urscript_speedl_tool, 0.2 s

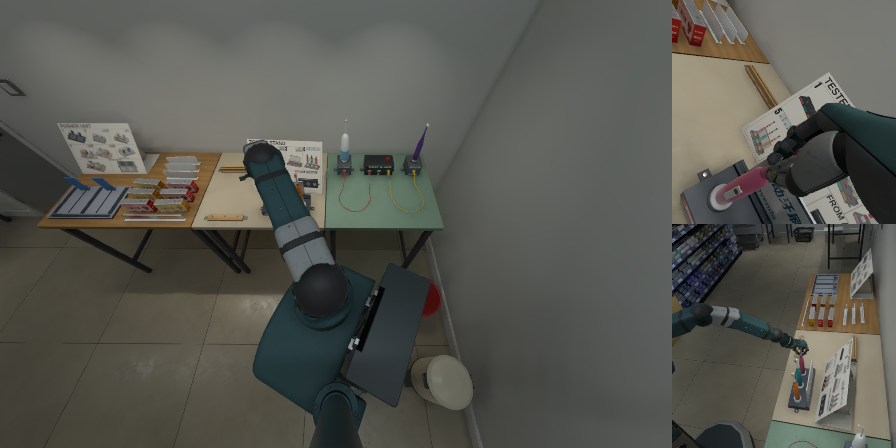R -376 824 786, -2 100 0, -43 -1 90, 2, tips 16 38 123, 23 52 124, 6 57 125. Base. Head -64 57. Camera 1055, 0 84 54, 100 0 0

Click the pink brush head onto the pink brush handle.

speedl(in_tool([-0.001, 0.000, -0.020, 0.00, 0.00, 0.00]), a=5)
rq_move(255)
set_thumb([0.000, 0.000, 0.000])
set_index([0.000, 0.000, 0.000])
set_middle([0.000, 0.000, 0.000])
set_base([0.000, 0.000, 0.00])
set_head([0.00, 0.00])
